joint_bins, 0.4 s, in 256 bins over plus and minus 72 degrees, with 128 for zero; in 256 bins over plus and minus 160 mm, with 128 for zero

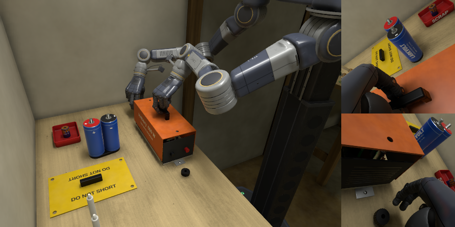R joints 50 46 -60 57 74 -71 -73, 548 -279 56, 1 -1 -100, 46 89 0, 44, tips 15 18 124, 23 76 125, 6 76 125, -10 40 66, -22 39 59. L joints -6 63 -86 82 28 -103 108, 459 -63 149, 0 0 -100, -90 -43 0, 6, tips 15 -35 125, 24 -55 126, 7 -56 125, -10 -42 57, -21 -41 52. Torso joints 687. Base. Camera 566 731 611, -15 -84 -51, -99 16 3

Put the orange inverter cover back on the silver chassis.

128 128 128 128 128 128 128 116 128 128 128 128 128 128 128 128 128 128 128 128 128 128 128 128 125 126 125 125 132 129 0 128 128 128 128 128 128 128 128 128 128 128 128 128 128 128 128 128 128 128
